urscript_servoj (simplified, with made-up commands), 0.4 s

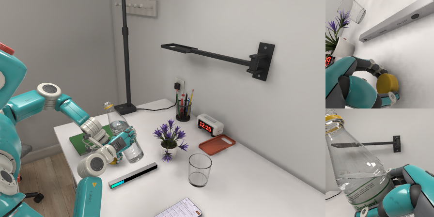R joints 34 33 -34 132 -1 -43 96, 396 -23 949, 51 81 -30, 80 -32 50, 52, tips 10 -1 83, 12 62 84, 2 59 84, -9 59 82, -19 58 72. L joints 101 43 -120 104 59 -30 41, 391 80 764, 0 0 -100, -77 64 0, 25, tips 11 -11 82, 16 -45 83, 5 -46 82, -7 -28 37, -14 -28 33. Torso joints 252. Camera 165 -572 1334, 51 73 -45, 83 -56 2
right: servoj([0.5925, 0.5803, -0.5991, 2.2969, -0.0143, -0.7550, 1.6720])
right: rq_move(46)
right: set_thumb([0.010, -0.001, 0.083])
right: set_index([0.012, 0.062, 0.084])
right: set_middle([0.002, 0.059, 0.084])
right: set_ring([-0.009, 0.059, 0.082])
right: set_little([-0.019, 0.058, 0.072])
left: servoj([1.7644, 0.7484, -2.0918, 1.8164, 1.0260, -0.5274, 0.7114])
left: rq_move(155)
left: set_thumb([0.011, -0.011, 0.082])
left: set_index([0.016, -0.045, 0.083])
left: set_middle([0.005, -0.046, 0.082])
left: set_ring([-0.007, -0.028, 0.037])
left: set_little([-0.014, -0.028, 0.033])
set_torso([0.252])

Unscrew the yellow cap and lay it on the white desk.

right: servoj([0.5949, 0.5812, -0.5993, 2.2970, -0.0127, -0.7560, 1.6712])
right: rq_move(108)
right: set_thumb([0.012, 0.034, 0.079])
right: set_index([0.013, 0.049, 0.085])
right: set_middle([0.003, 0.046, 0.082])
right: set_ring([-0.008, 0.055, 0.082])
right: set_little([-0.019, 0.058, 0.073])
left: servoj([1.7315, 0.7435, -2.0890, 1.7959, 0.9964, -0.5133, 0.7199])
left: rq_move(215)
left: set_thumb([0.011, -0.030, 0.077])
left: set_index([0.015, -0.038, 0.081])
left: set_middle([0.004, -0.035, 0.077])
